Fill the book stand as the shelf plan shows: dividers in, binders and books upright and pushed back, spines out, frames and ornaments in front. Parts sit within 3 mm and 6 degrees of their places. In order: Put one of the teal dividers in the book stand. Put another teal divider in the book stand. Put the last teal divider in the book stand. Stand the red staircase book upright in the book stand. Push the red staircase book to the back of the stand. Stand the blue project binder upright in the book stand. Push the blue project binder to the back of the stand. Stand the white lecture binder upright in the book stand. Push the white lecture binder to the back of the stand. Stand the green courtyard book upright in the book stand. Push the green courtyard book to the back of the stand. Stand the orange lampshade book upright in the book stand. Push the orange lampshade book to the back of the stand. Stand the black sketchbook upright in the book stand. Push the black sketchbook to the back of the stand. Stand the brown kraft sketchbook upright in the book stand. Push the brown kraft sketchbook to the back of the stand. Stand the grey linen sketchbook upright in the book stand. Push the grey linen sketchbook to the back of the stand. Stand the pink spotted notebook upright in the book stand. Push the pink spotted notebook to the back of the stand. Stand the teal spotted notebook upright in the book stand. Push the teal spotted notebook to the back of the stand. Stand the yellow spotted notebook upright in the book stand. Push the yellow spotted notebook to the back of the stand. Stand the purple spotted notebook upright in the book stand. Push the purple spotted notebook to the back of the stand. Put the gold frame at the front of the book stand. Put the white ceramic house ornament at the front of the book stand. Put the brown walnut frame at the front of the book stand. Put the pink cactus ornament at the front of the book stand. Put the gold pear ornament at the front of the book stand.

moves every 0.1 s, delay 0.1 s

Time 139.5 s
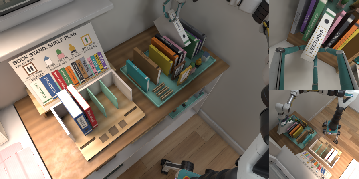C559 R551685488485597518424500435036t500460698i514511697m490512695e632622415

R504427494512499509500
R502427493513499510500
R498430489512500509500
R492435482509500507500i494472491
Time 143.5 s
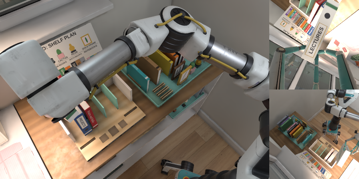C559 R419621332453576545431501427032t500462698i507513694m496513694e525591353

R505551472508507509500i496476494m503470492e489526490
R518556487508507508500
R523550498507506506500
R522542503505504504500i497476495m502470492
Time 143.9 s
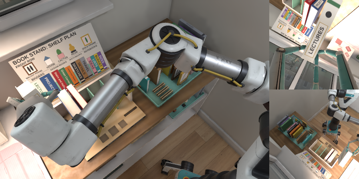C559 R420639323450566556426500433032t500461698i507512694m496513694e521599347

R516530502503503503500
R511521501i498476495m501469492
R507512499502501501500
R504507499
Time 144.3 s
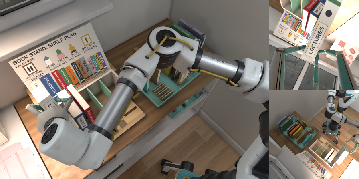C559 R424650325449563559424499436032t500461698i507512694m496513694e521606352

R503502499i499475495m500470493
hold
hold
Ri500474495
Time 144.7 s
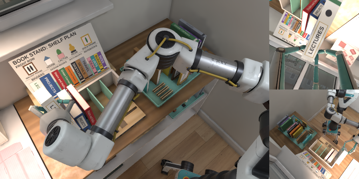C559 R425652325450562560423500436032t500461698i507512694m496513694e521608352

hold
hold
hold
hold
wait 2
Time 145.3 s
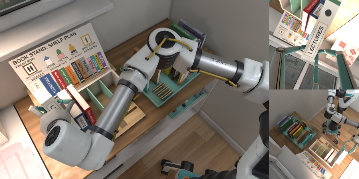C559 R425652325450562560423500436032t500461698i508511694m496513694e521608352

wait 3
R502497498
hold
hold
R503498498501501500500
R504498497501502500500
R506499497501503501500
R507499497500503501500
R508499497500503502500t500542487i500475496m499471494
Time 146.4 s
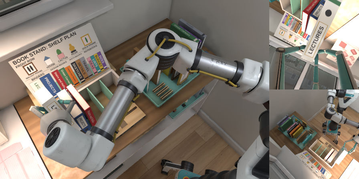C559 R426652325450562561422499437032t500461698i508512694m496513694e520608352

R508499498500503501500
R508499497500503501500e500498499
R508499497500503501500e501495500
R508499497500503501500e501490498
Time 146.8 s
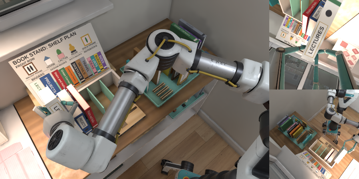C559 R428653325451562562420497440032t500461698i507512695m496513695e520609352

R507500498500503501500e501491498
R506501498500503501500e501494499
R504502498e500497498
R503503498
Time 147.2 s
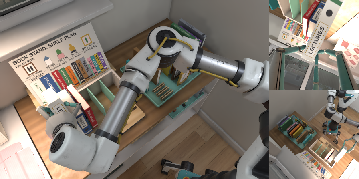C559 R430654325452562562418495443032t500461698i508512695m496513695e521606352

R502503498
R502503498
R502503498
R502502498
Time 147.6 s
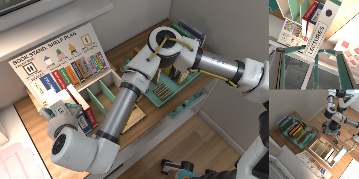C559 R430656325453562563418494443032t500461698i508512695m496513695e521607352

hold
hold
hold
R502503498
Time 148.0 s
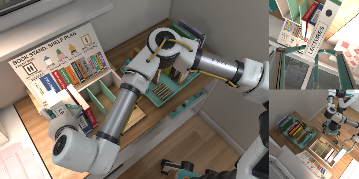C559 R430657325453562563418494443032t500461698i508512695m496513695e521607352

R502511498
R501524498
R501534498
R500543498e496525496
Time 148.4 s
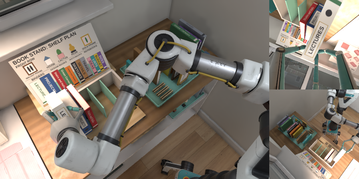C559 R430663325453562562418494443032t500461698i508512695m496513695e520610352

R500545497e497523495
R500540497
R501531497
R502524497
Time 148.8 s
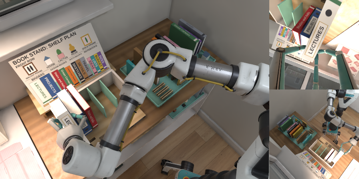C559 R429679325453562563418495443032t500461698i508512695m496513695e519618351

R503517497
R506510493
R511505487
R519507478
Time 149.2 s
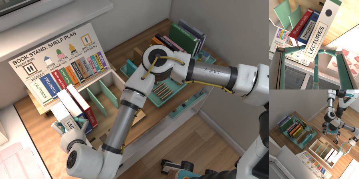C559 R431685323453562563418495443032t500461698i507512695m495513695e519623350

R524510471e497507489
R527514466e496509485
R528518464e495505481
R528521466e494496477
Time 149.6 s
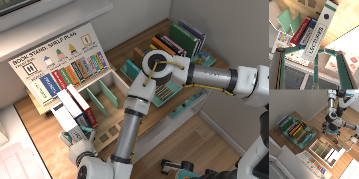C559 R438688314452561563418494443032t500461698i507512695m495513694e518624347

R526523468e494487474
R521521475t500542486m498472495e496490479
R516517482e497500485
R509511490e499503493
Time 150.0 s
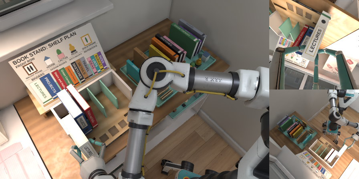C559 R447694303452561563418495443031t500461698i508511695m496512694e516622339

Re500504498
hold
hold
Ri499474494m497472496
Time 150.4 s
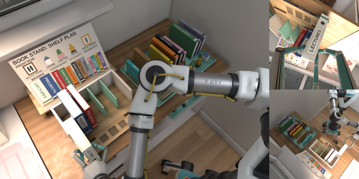C559 R448696301452561563418495443031t500460698i508511695m496512693e515623337

hold
Rt500492500i511507500m490506499
Rt500488500i512507501m489506500
Rt500486500i513509501m489507500
R501501501t500494501i515509502m486508502
Rt500502501i519508502m479507504
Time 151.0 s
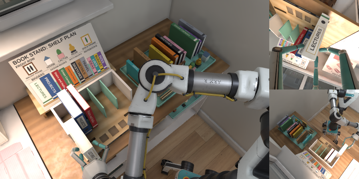C559 R448697302453562563418495443054t500449697i520518696m486518693e516623337

Rt500504501i518505502m478506503
Ri511502502m485502503
Rt500501501m492501502
Rt500500501i501499501m496500502
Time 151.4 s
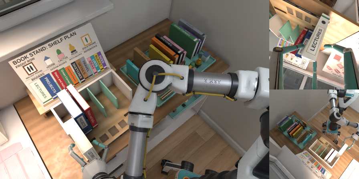C559 R448697302453562563418495443083t500451699i541525699m462525697e516623337

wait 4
R500500498
hold
hold
hold
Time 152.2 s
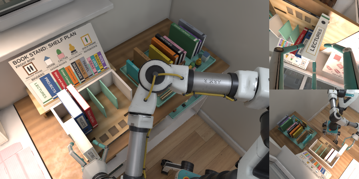C559 R448697302453562563418495443086t500451700i542525700m458525699e516623337

hold
R505502494t500503500i496498500m504497500
R510506488t500508499i490494499m509494499
R518512477t500501500i501500500m500499500e498509485
R524517471499500501500t500497500i504502500e497513479
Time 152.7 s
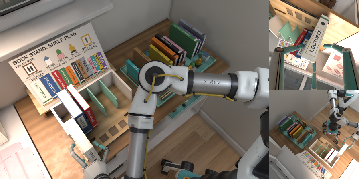C559 R449698301453562563418495443076t500455699i538522699m462522699e515624336

R525525470498502503500m495503501
R524532475495505506500
R518538484492509510500
R513541493490511513500
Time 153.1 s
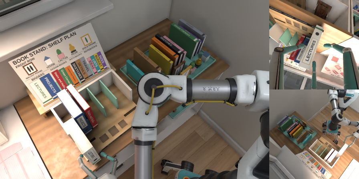C559 R457706292452562562417491445083t500452699i541524699m458524699e515630329

R510543498488512515500e506536501
R508541501488512515500e507534503
R506535502490510512500e506527503
R502527504493508509500e505519502
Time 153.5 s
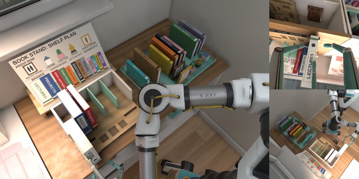C559 R461723290451562561413469462084t500452699i541524699m458525700e517645329

R495516510495505506500e504510509
R489506518e502501513
R483501525
R477500531500500500500
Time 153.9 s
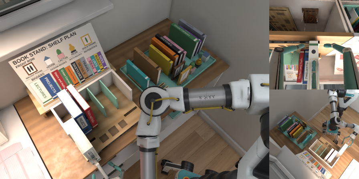C559 R460728293450562560413461469080t500452699i541524699m463522699e518647330

R474499534m493504501
R474499535m491504501
R474498534m491505501
R473498533m489505502e501491517
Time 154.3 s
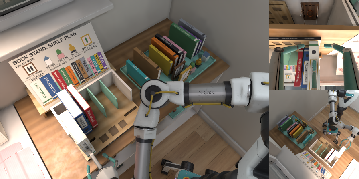C559 R452728303450562560414461469079t500452699i541524699m464521698e519646337

R476499529m490506502
R481499523m492505501
Rm493504501
R494498508
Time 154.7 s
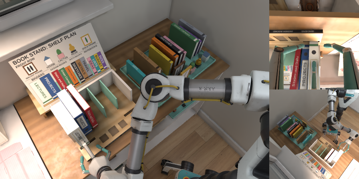C559 R444729312450562561414461469083t500452699i541524699m458524700e519644341

hold
hold
hold
hold
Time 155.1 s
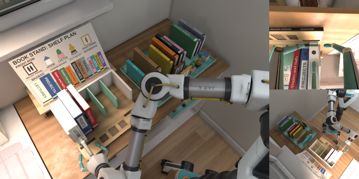C559 R443729314450562560414461469084t500452699i541524699m457524700e519643342

Rm495503500
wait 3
Rm495503500
Rm496503500
hold
Rm496503500
hold
hold
R496498505
R491498510
R488498514
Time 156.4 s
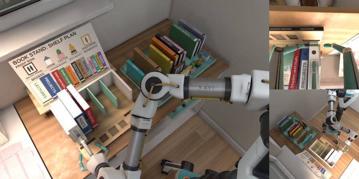C559 R442729314450562560414461469083t500452699i541524699m458524699e519643342

R487499515
R489499513
R492499510m493504501
hold
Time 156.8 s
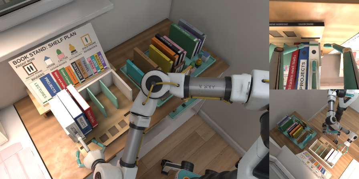C559 R439728318450562560414461469082t500452699i541524699m460523699e519643344

R498499504m492504501
hold
Rm492504501
hold
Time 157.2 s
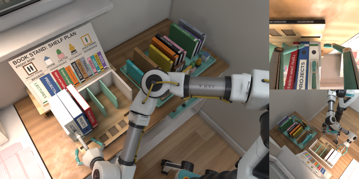C559 R438729320450562560414461469083t500452699i541524699m459524699e519643344

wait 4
R504497495t500506500i495497500m503498500
R511495491t500511500i490494500m509495500e499496498
R522486491500499499500t500512500i490494500m510494500e500488508
R533476498500499498500t500511500i490494500m510494500
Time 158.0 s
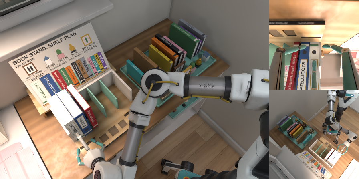C559 R440728318450562560414461469067t500461699i534520699m464521700e519643344

R544471511500499497500t500505500i496498500m504498500
R550471524499499496500t500504500i496498500m505497500
R553474533499498496500t500503499i496498499m504498499e519477553
R553477540499498495500t500512497i485492496m515491496e524477555
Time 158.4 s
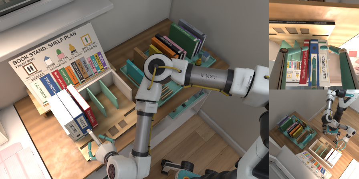C559 R454719323451564559413463467051t500469699i527516699m472516700e522636355

R552480544499498495500t500501500i499499500m502499500e529479555
R551483546499498495500t500496502i504502502e535480557
R549484548499498495500t500494502e540480556
R547485551499497495500e546480555
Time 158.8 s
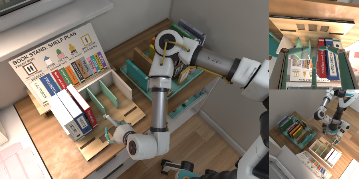C559 R474712341452568555412468465045t500470700i525514700m475514699e535627380

R544486553498497494500e554479556
R542487555498497494500e562484555
R539487556497497494500e574496555
R537488557497496494500e584505552
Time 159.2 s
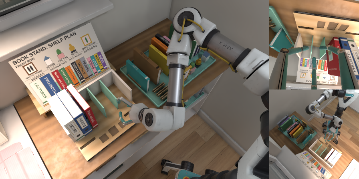C559 R487709357455572552412472462046t500470700i525515700m475515699e549622395

R534487559497496495500e591507546
R532488561497496495500e596508538
R530487562497496495500e598507529
R529488563497495494500e594502519
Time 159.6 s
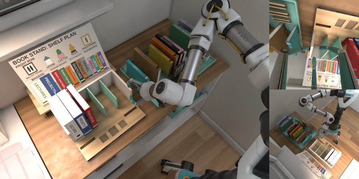C559 R499705378457577547412476459046t500470700i525515700m475515699e579623412

R528489564497495494500e589497511
R527489564496495494500e583495504
R527490564496495494500
R526490564496495494500
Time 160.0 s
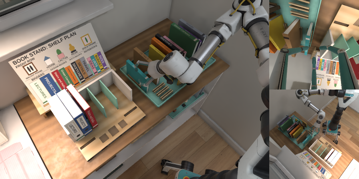C559 R508702400461583540413481455046t500470700i525515700m475515699e610623417

R526490564496495494500
R526491564496495494500
R527491564496495494500
R529492564496495493500
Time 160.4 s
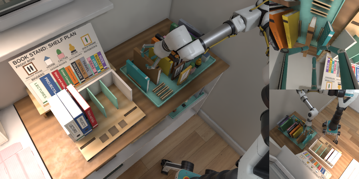C559 R518700423465587533415485450046t500470700i525515700m475515699e631623415

R530492563496495493500
R531493562496495493500
R532493561496495493500
R533494561496495492500
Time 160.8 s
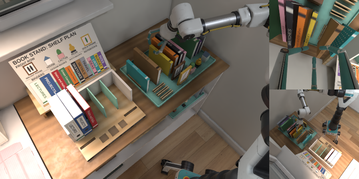C559 R528698445470592527417489446046t500470700i525515700m475515699e640624412

R535495560496495492500
R536496559496495492500
R537497558496496492500
R538497557496496492500
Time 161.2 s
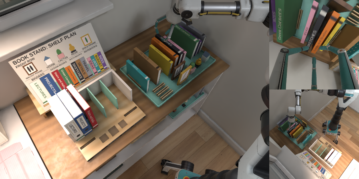C559 R542697469478596519420493441046t500470700i525515700m475515699e640623412

R539500556496496492500
R539501553497496492500
R535504546498496493500
R528505537499497494500
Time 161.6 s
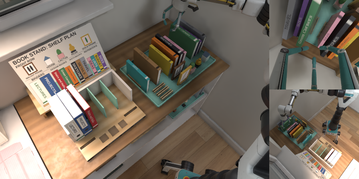C559 R554698485485598513422497437046t500470700i525515700m475515699e636622414

R521506526499498496500
R514506516
R509506508500500498500
R506505504
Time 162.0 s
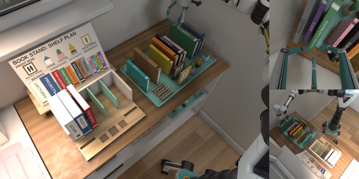C559 R561701495489599511424499435046t500470700i525515700m475515699e629622415

hold
hold
hold
hold
hold
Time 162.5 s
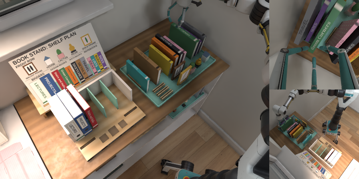C559 R562702496490599511423500436046t500470700i525515700m475515699e628622415

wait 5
R501498497
hold
hold
hold
R500502498500499500500
R501507498
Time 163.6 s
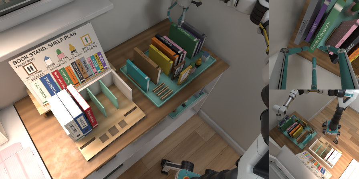C559 R562702496490599512423500436046t500470700i525515700m475515699e629622415

R501512498
R501516499501500500500
R501518498
R500518498
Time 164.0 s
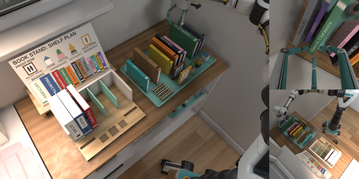C559 R562708496491599512424501435046t500470700i525515700m475515699e628623415

R500516498
R501513498
R501508498
hold
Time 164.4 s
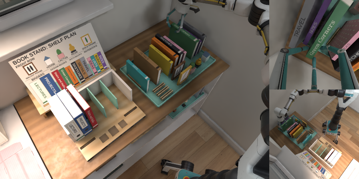C559 R562713496491599512424501435046t500470700i525515700m475515699e627624416

hold
hold
Rt500503500i497498500m502499500
Rt500509500i492496500m507496500
Rt500504500i498499500m501499500
